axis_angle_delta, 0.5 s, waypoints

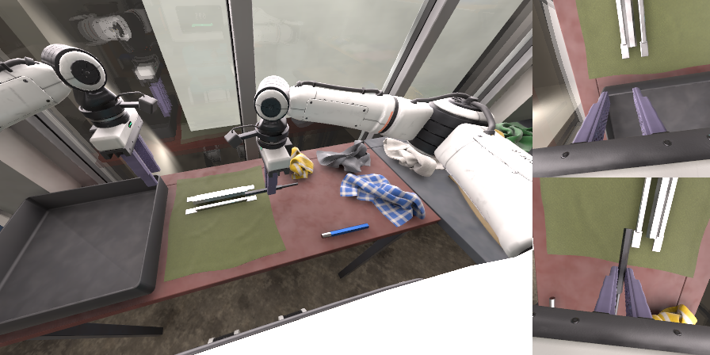R 451 -109 871, 0 0 -100, 100 0 0, 13. L 538 202 917, 0 -1 -100, -100 0 0, 41. Base. Head -14 49. Camera 146 -19 1277, 64 -16 -75, -25 -97 0

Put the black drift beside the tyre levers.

right position: -1.0 13.7 -1.5; rotation: 0.94 -0.26 0.20 0.2; gripper: 0.0
left position: 0.0 0.0 0.0; rotation: -1.00 0.00 0.01 0.1
base: 0.0 0.0 0.0
